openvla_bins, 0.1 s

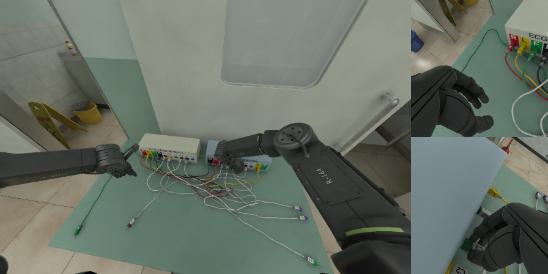R 157 170 750, -10 54 83, 97 22 -3, 8, tips 11 28 104, 20 48 106, 4 50 105, -8 36 47, -18 35 43. L -309 154 583, 30 67 68, 83 17 -53, 17, tips 12 -24 104, 20 -53 105, 5 -55 105, -8 -34 55, -18 -33 50. Base. Camera 695, 0 -70 -71

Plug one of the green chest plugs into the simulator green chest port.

128 128 128 128 128 128 0 128 128 128 128 128 128 128 128 128 128 128 128 128 128 128 128 128 128 128 128 128 54 128 128 128 128 128 128 128 128 128 128 128 128 128 128 128 128 128 128
